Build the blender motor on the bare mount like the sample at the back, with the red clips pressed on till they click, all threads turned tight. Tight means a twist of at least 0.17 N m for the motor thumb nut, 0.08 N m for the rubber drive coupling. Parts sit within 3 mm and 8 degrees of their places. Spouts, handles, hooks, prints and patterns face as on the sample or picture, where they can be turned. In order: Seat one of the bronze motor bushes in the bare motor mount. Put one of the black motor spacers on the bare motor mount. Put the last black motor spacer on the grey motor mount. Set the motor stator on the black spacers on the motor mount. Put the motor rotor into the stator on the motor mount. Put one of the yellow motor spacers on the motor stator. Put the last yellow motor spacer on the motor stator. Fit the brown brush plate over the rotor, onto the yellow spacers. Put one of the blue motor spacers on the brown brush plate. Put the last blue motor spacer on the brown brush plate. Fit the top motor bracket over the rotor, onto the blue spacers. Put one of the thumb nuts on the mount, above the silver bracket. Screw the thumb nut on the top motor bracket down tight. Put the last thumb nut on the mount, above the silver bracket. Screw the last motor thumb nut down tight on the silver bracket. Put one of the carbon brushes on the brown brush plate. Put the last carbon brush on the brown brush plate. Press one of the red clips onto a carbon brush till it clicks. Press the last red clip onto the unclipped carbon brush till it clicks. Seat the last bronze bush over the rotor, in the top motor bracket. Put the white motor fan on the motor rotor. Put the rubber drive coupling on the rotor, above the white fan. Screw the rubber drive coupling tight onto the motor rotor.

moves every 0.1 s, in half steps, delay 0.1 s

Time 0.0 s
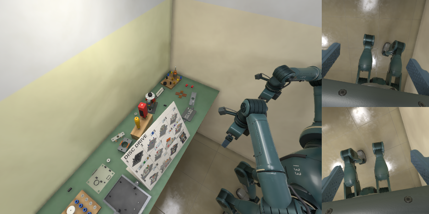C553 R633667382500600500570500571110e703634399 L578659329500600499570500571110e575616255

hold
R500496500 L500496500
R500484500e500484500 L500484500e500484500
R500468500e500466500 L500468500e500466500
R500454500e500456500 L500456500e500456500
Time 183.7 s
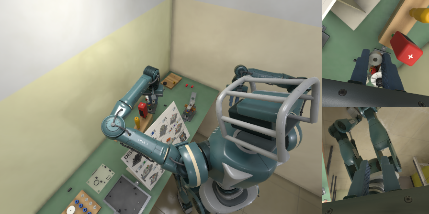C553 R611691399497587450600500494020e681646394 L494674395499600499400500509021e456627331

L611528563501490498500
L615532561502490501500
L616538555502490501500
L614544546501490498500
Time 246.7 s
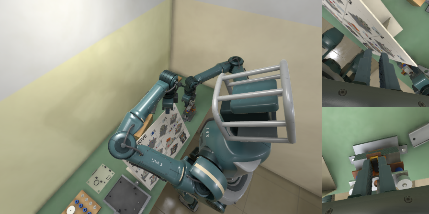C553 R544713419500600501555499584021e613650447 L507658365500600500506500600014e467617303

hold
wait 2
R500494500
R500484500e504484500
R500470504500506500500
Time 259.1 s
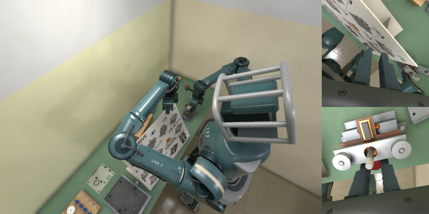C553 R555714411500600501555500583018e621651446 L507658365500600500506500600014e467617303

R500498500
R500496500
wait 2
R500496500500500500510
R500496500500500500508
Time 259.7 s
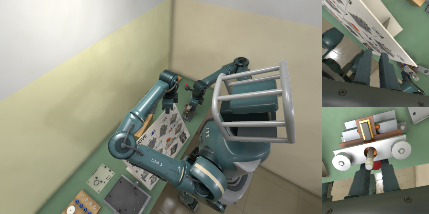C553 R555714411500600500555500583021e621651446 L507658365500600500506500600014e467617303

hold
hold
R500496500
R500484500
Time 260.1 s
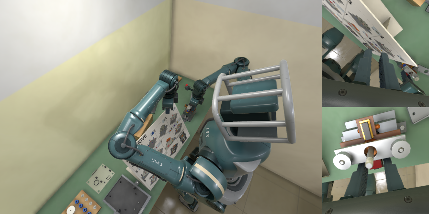C553 R555713411500600500555500583026e621651446 L507658365500600499506501600014e467617303

R501464503500504500500
R500444504500512500500
R498432511500528500500
R499430518501548498500e511466497
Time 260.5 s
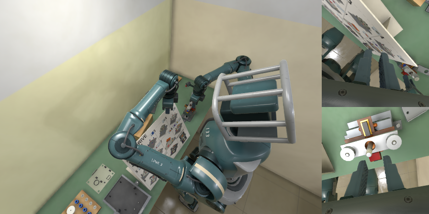C553 R555702412499600500564500577026e623647445 L507658365500600499506501600014e467617303

R500442528501562498500
R499462537500568500500
R498488547500570500500
R499512557500570500500
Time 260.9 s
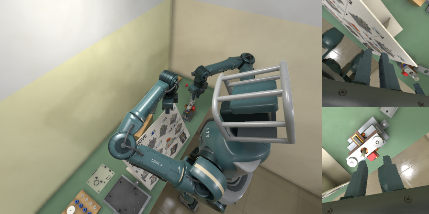C553 R555693420500600501593500537026e626644444 L507658365500600500506500600014e467617303

R499528564500570500500
R498532566500570500500
R498532566500570500500
R498532566500570500500e508504498
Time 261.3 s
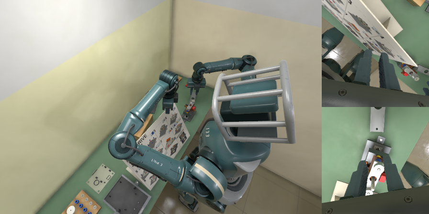C553 R555700434500600500599500484026e629647444 L507658365500600500506500600014e467617303

R498530566500570500500
R496530565502570501500
R497530563502570501500
R499530564500570500500
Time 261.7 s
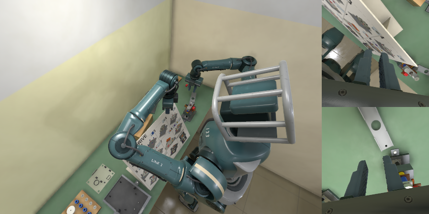C553 R555706448500600500577500436026e629648444 L507658365500600500506500600014e467617303

R498530566500570500500
R496532565500570500500
R496532565502570501500
R499530564502570501500e481504505
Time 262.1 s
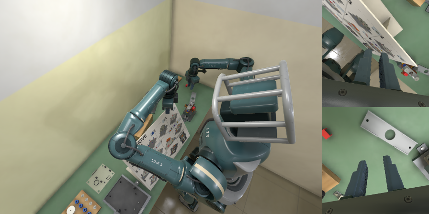C553 R554713463500600500533500406026e627651445 L507658365500600500506500600014e467617303

R499530564500570500500e479500504
R496530565500570500500
R496530565502570501500
R498530566503570499500
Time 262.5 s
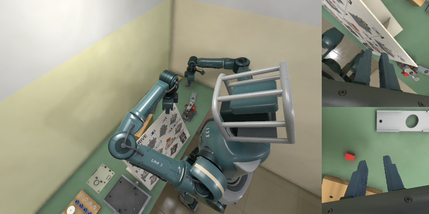C553 R554720477500600500480500402026e621652446 L507658365500600500506500600014e467617303

R498532562500566500500
R497536552500556500500
R498534538502542501500
R499528521502524501500
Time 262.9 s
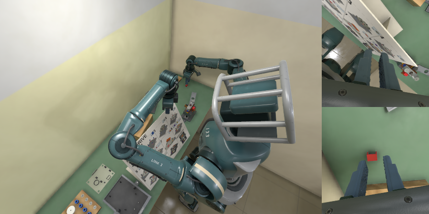C553 R554727489500600500441500419026e614655447 L507658365500600500506500600014e467617303

R501516510
R501506503501502498500
hold
R498500499
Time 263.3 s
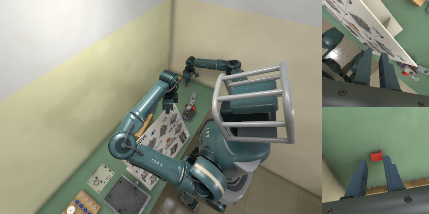C553 R554729490501600501438501422026e612656447 L507658365500600500506500600014e467617303

hold
R500502500
R500506500500504500500
R498516499499508502500
R498528496499508502500
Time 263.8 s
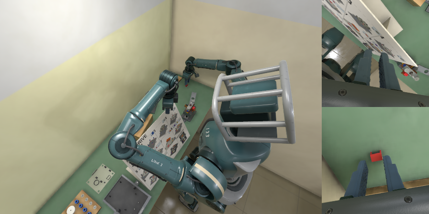C553 R554730490500600501436501423026e612657447 L507658365500600500506500600014e467617303

R499530497500506500500
R500524500
R500516500
R500508500
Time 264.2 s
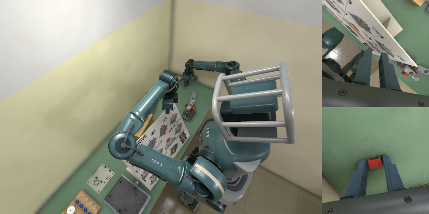C553 R554736489500600500433500425026e611659446 L507658365500600500506500600014e467617303

hold
hold
R500500500500500500473
hold
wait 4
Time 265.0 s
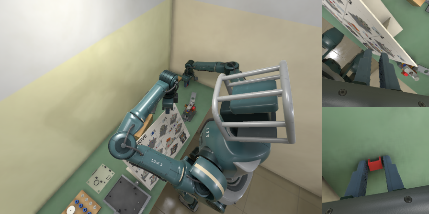C553 R554737490500600500433500425024e611659446 L507658365500600500506500600014e467617303

hold
hold
R498498499
R499488497
R499478490
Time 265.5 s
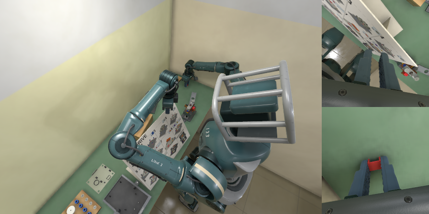C553 R553736489500600500433500425018e611659446 L507658365500600499506501600014e467617303

R497466470500498500500
R493460445500496500500
R490458422500496500500
R489462408500496500500e532478498
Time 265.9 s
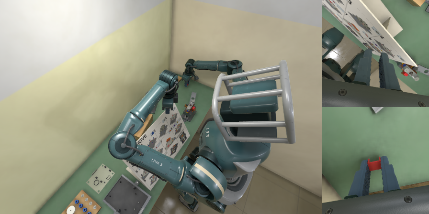C553 R552729481500600501435501424018e618655446 L507658365500600499506501600014e467617303

R488466402498494499500e524480498
R488468402498494499500e516484496
R487466400498494499500e508484498
R489466401498494499500
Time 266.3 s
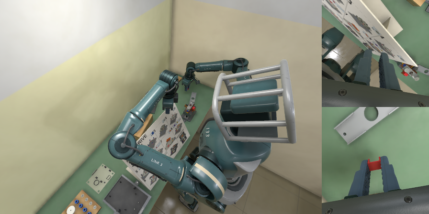C553 R549721460500600501438501421018e622651446 L507658365500600499505501600014e467617303

R489466401498494499500
R487464400497494501500
R487464400497494501500
R488468402500494500500
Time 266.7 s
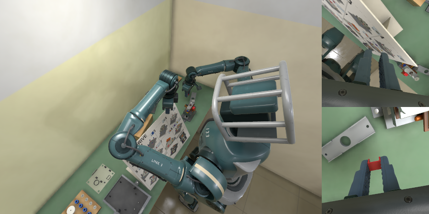C553 R546712435500600501442500418018e620649446 L507658365500600499506501600014e467617303

R489478412500494500500
R491488429498496499500
R494502455498498499500
R497510477
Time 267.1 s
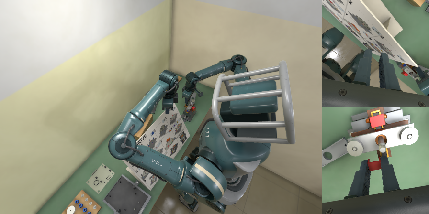C553 R544709420500600501445501417018e613647446 L507658365500600499506501600014e467617303

hold
hold
R500500500
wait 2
R500502500
R500504500
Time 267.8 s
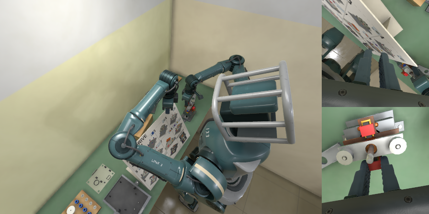C553 R544711419500600501445501417018e613648446 L507658365500600500506500600014e467617303

R499506502
R499506502
R500508500
R500508500
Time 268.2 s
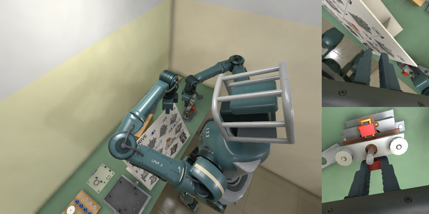C553 R544712419500600501445501417018e613648446 L507658365500600500506500600014e467617303

R500506500
R500504500
R500504500
R500504500
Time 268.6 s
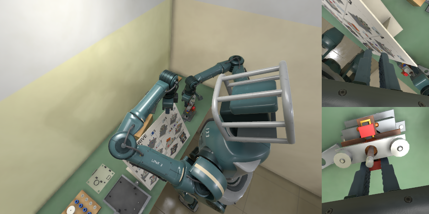C553 R544713419500600501445501417018e613649447 L507658365500600500506500600014e467617303

hold
R498502499
hold
R499502497
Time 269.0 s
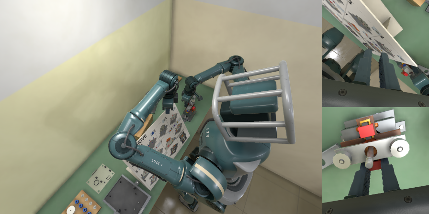C553 R543714419500600501445501417018e612649447 L507658365500600500506500600014e467617303

hold
hold
R500502500
hold
R500502500
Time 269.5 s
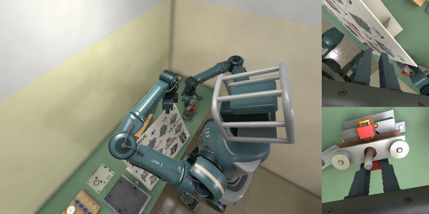C553 R544714418500600501445501417018e612649447 L507658365500600499506501600014e467617303

R500504500
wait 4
R500502500
R500506500
R500510500
R500516500
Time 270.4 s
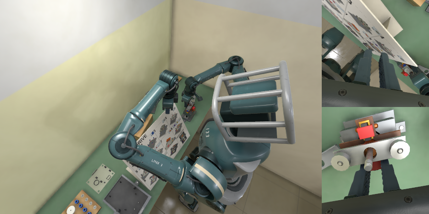C553 R544714418500600501445501417018e612649447 L507658365500600500506500600014e467617303

R500522500
R500526500e497502501
R500528500
R500528500
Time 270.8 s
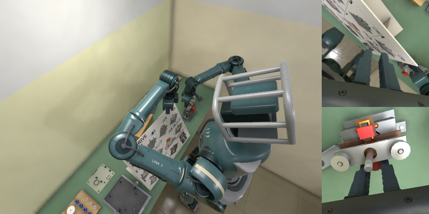C553 R544715419500600501445501417018e612648447 L508658365500600500506500600014e467617303

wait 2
R500526500
R500522500
R500514500
R500506500
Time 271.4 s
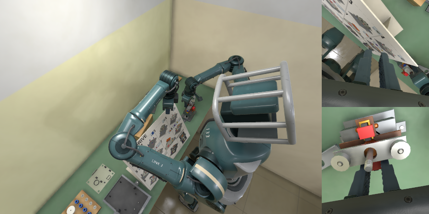C553 R544715419500600501445501417018e612648447 L507658365500600500506500600014e467617303

R500500500
R500498500
hold
hold
R500496500500498500510
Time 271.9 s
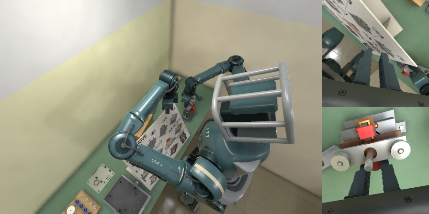C553 R544715419500600501445501417018e612648447 L507658365500600499506501600014e467617303

hold
hold
R500502500
R500496500
R500482500
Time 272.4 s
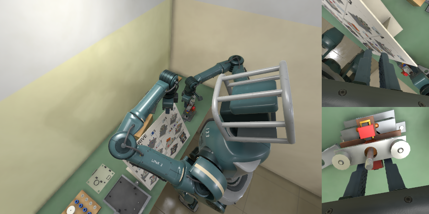C553 R544714419500600501446501416028e612648447 L507658365500600500506500600014e467617303

R496470514
R491468534
R485480565500502500500
R477502598
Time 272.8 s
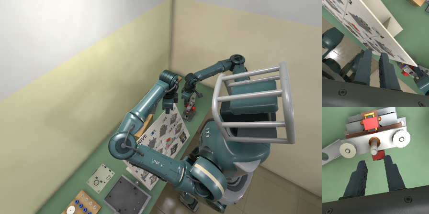C553 R542708424500600501445500416028e614646446 L507658365500600500506500600014e467617303

R472518618
R470526626e483506502
R470526629
R470526629502502501500
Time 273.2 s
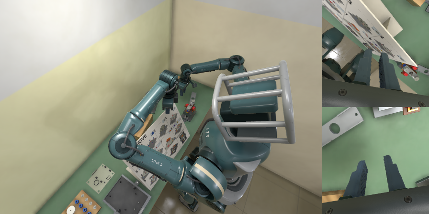C553 R537712450500600500445500417028e610648447 L507658365500600500506500600014e467617303

R470528626
R471526624
R472526614
R475528597
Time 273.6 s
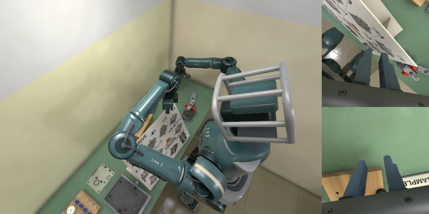C553 R531718480500600500444500417028e597653446 L507658365500600500506500600014e467617303

R478530580
R485528554502502501500
R491524527
R496514511
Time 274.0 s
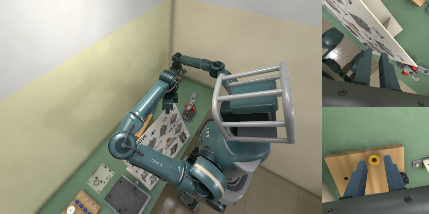C553 R528723491500600499443500418028e583658443 L507658365500600500506500600014e467617303

hold
hold
R500500500
hold
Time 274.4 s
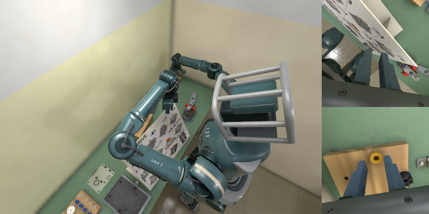C553 R528724492500600500443500418028e583658442 L507658365500600500506500600014e467617303

R500502500
R499508497
R499518497
R499524497501500498500
R498524499
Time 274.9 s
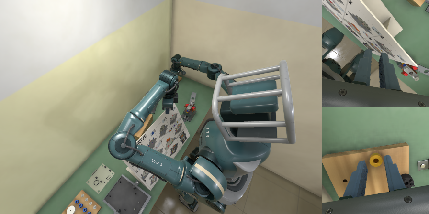C553 R528727492500600500443501418028e582660442 L507658365500600499506501600014e467617303

R498518499
hold
R500502500
hold
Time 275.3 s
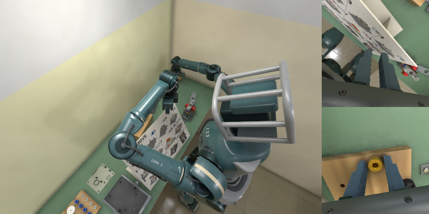C553 R527730492501600501443501418028e582661442 L507658365500600500506500600014e467617303

hold
R500500500500500500471
hold
hold
hold
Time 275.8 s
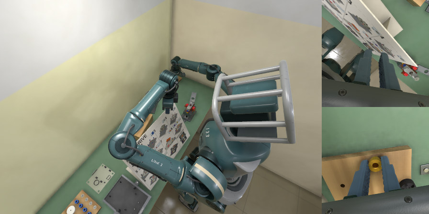C553 R527730492501600501443501418019e582661442 L507658365500600500506500600014e467617303

R501494498500498500500
R501484494
R508470479500490500500
R517460455500478500500
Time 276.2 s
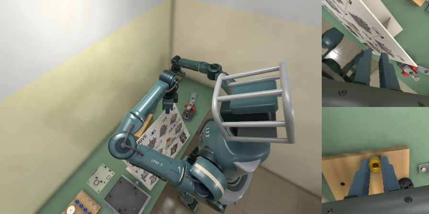C553 R528726490501600501446501416019e586658443 L507658365500600499506501600014e467617303

R526454432500468500500
R531454412499460502500
R537456399497452501500e583468509
R539456391498448499500e572468503
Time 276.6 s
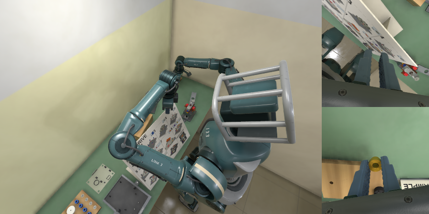C553 R534717472500600501473501404019e605651447 L507658365500600499506501600014e467617303

R539456386498446499500
R541456383498446499500
R542454385498446499500
R542454385498446499500
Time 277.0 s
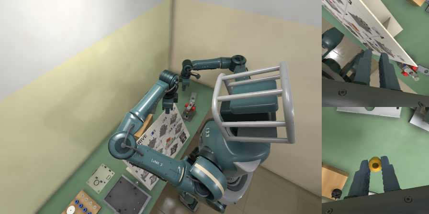C553 R543707447499600501513502401019e618647446 L507658365500600499506501600014e467617303

R540454384498446499500
R540456389498448499500
R536460400499452497500
R525472426499464497500e498484499
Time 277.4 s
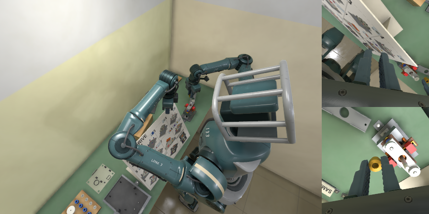C553 R551698423499600501549502413019e623645445 L507658365500600499506501600014e467617303

R515482455498478499500e497486498
R505492480498490499500
R501498494
hold
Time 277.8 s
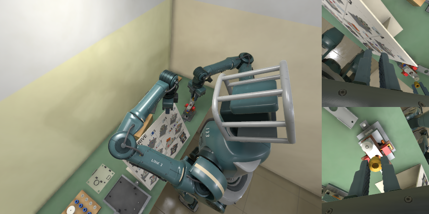C553 R553695417500600501558501418019e622643445 L507658365500600499506501600014e467617303

hold
R497500498
R491500495
R486502492
R483502490
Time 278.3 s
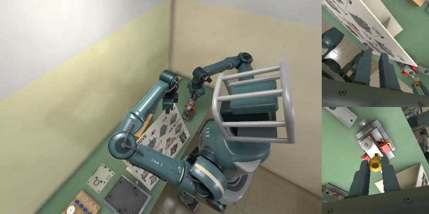C553 R551696416500600501558501418019e620643445 L507658365500600500506500600014e467617303

R486504492
R491506495499500502500
R497508498
R501510498
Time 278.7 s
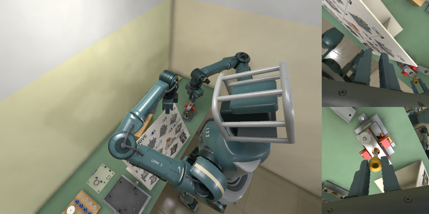C553 R549697415499600501558501418019e618643445 L507658365500600500506500600014e467617303

R501518498
R500526500
R500532500
R500532500
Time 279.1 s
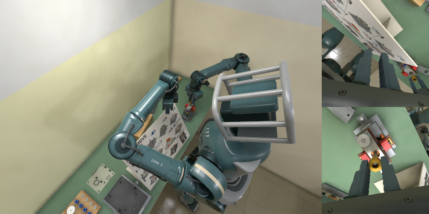C553 R549702415499600501558501418019e618645446 L507658365500600500506500600014e467617303

R500522500
R500512500
hold
hold
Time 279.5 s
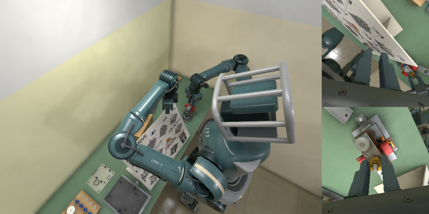C553 R549705415499600501558501418019e618646446 L507658365500600500506500600014e467617303

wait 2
R498500499499500502500
hold
R500502500
R500504500
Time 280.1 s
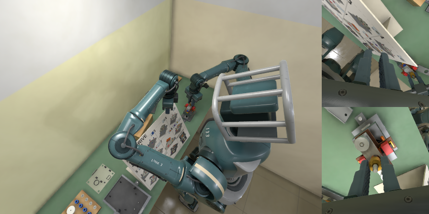C553 R549706415499600500558501418019e618647446 L507658365500600500506500600014e467617303

R500506500
R500506500
R500506500
hold
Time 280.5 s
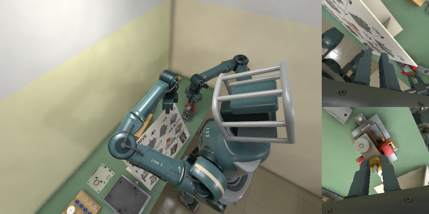C553 R549706415499600500558501418019e618647446 L507658365500600500506500600014e467617303

hold
R500506500498500499510
R500506500498500499508
hold
hold
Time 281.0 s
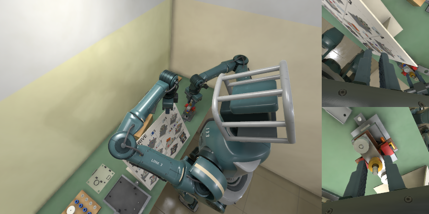C553 R549707415499600500558500418027e618647446 L507658365500600499506501600014e467617303

R500496500
R500490500
R500484500501500498500
R500484500
